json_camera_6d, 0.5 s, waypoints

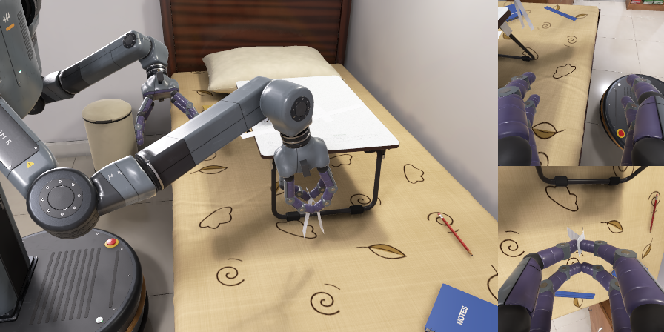R 144 79 989, 27 75 61, 96 -27 -9, 0, tips 22 -10 173, 22 7 172, -22 6 172, -22 -6 171. L -231 -99 1265, 25 94 -24, -95 20 -23, 151, tips 22 88 176, 22 -88 176, -22 -88 176, -22 88 176. Camera 1321, 0 -84 -54
{"right": {"position": [0.144, 0.079, 0.989], "rotation": [-0.096, -0.610, 0.786, 0.959, -0.267, -0.090], "gripper": 0.000, "thumb": [0.022, -0.010, 0.173], "index": [0.022, 0.007, 0.172], "middle": [-0.022, 0.006, 0.172], "ring": [-0.022, -0.006, 0.171]}, "left": {"position": [-0.231, -0.099, 1.265], "rotation": [0.164, -0.289, -0.943, -0.954, 0.196, -0.226], "gripper": 0.151, "thumb": [0.022, 0.088, 0.176], "index": [0.022, -0.088, 0.176], "middle": [-0.022, -0.088, 0.176], "ring": [-0.022, 0.088, 0.176]}}

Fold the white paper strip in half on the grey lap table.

{"right": {"position": [0.175, -0.029, 0.952], "rotation": [-0.159, -0.601, 0.783, 0.917, -0.385, -0.109], "gripper": 0.000, "thumb": [0.022, 0.017, 0.157], "index": [0.022, -0.030, 0.148], "middle": [-0.022, -0.030, 0.147], "ring": [-0.022, 0.029, 0.148]}, "left": {"position": [-0.231, -0.099, 1.265], "rotation": [0.165, -0.290, -0.943, -0.954, 0.196, -0.227], "gripper": 0.151, "thumb": [0.022, 0.088, 0.176], "index": [0.022, -0.088, 0.176], "middle": [-0.022, -0.088, 0.176], "ring": [-0.022, 0.088, 0.176]}}
